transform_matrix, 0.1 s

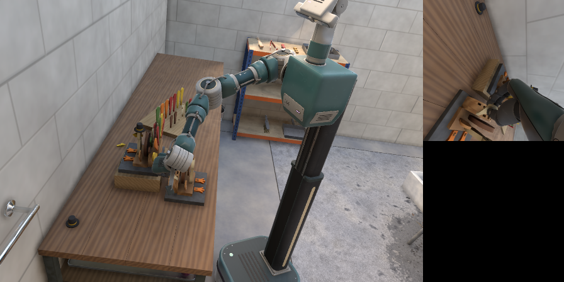R 556 -33 159, -52 -42 -74, 77 -62 -19, 1, tips 15 38 124, 24 54 126, 5 54 125, -10 43 56, -22 42 50. Base. Camera 859 897 960, -37 -75 -54, -92 36 13
matrix: 0.379 0.766 -0.519 0.556 0.667 -0.615 -0.420 -0.033 -0.641 -0.187 -0.744 0.159; gripper: 0.001; thumb: 0.015 0.038 0.124; index: 0.024 0.054 0.126; middle: 0.005 0.054 0.125; ring: -0.010 0.043 0.056; little: -0.022 0.042 0.050
base: 0.000 0.000 0.000

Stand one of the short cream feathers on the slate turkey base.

matrix: 0.380 0.765 -0.520 0.556 0.667 -0.616 -0.420 -0.034 -0.641 -0.187 -0.744 0.159; gripper: 0.000; thumb: 0.018 0.056 0.118; index: 0.021 0.043 0.121; middle: 0.005 0.045 0.121; little: -0.021 0.041 0.051
